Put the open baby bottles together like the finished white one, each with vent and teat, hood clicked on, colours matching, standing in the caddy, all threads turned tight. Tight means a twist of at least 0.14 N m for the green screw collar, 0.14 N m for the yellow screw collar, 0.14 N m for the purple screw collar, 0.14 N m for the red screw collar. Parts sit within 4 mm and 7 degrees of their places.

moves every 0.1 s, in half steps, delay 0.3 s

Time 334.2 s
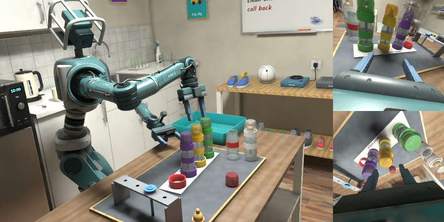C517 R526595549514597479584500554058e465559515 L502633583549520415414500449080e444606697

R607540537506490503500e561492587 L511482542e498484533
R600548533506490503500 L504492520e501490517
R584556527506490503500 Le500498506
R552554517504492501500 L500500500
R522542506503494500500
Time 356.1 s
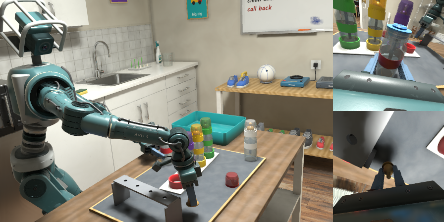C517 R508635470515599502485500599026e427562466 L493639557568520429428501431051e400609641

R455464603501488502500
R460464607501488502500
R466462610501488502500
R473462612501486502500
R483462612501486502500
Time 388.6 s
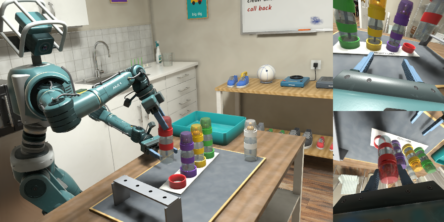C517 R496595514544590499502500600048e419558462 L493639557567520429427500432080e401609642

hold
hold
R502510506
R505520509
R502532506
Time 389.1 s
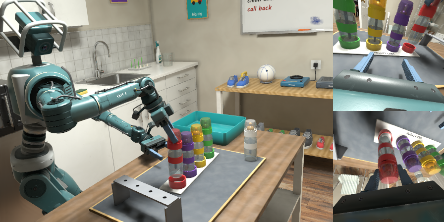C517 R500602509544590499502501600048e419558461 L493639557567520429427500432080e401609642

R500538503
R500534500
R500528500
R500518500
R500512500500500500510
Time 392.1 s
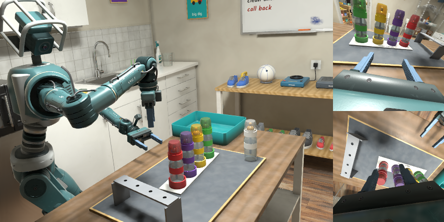C517 R479591523500600500502500600058e432558469 L476634575567520429427501431080e393606669

hold
hold
hold
hold
hold
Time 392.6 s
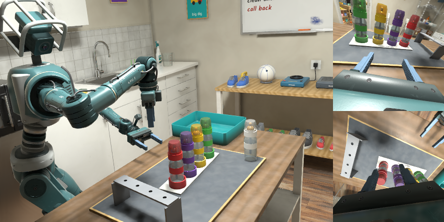C517 R479591523500600500502500600058e432558469 L476634575567520429427501431080e393606669

done
